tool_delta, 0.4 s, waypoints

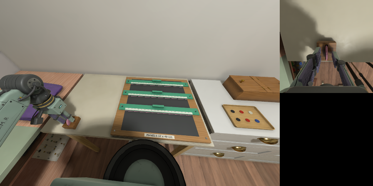R -381 455 226, 0 100 0, 100 0 -7, 31. Base. Head 5 48. Camera 513, 0 74 67, 100 0 0

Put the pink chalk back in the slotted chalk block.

R500500453500500500508 B500500500
